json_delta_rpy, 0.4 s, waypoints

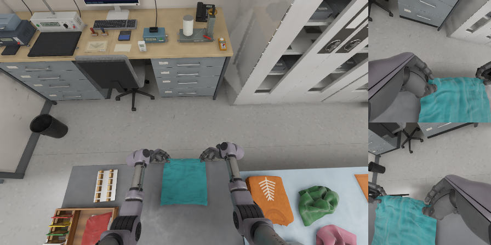R 376 -121 818, -45 77 -45, 71 0 -70, 12, tips 17 31 125, 22 59 126, 5 56 125, -11 40 66, -27 38 59. L 380 94 814, -37 -77 -52, -79 -3 61, 8, tips 17 -31 124, 22 -60 125, 5 -48 120, -11 -40 66, -27 -38 59. Base. Camera 220 -2 1732, 41 -1 -91, -3 -100 0

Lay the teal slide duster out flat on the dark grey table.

{"right": {"position": {"x": -0.1, "y": 0.0, "z": 0.1}, "rotation": {"roll": 0.1, "pitch": 0.7, "yaw": 0.0}, "grip": 0.00, "thumb": {"thumb_x": -2.6, "thumb_y": 9.7, "thumb_z": -0.9}, "index": {"index_x": -1.3, "index_y": -10.2, "index_z": -0.7}, "middle": {"middle_x": 0.0, "middle_y": -8.3, "middle_z": 0.0}, "ring": {"ring_x": -0.4, "ring_y": 0.0, "ring_z": 0.1}, "little": {"little_x": -0.3, "little_y": -0.1, "little_z": 0.0}}, "left": {"position": {"x": 0.0, "y": 0.0, "z": 0.8}, "rotation": {"roll": -0.1, "pitch": -0.8, "yaw": 0.0}, "grip": 0.00, "thumb": {"thumb_x": -2.6, "thumb_y": -8.2, "thumb_z": 0.1}, "index": {"index_x": -1.2, "index_y": 7.5, "index_z": 0.2}, "middle": {"middle_x": 0.0, "middle_y": 0.4, "middle_z": 5.3}, "ring": {"ring_x": -0.2, "ring_y": 0.1, "ring_z": -0.3}, "little": {"little_x": 0.0, "little_y": 0.4, "little_z": -0.6}}, "base": {"forward": 0.2, "left": 0.5, "turn_left": 0.0}}
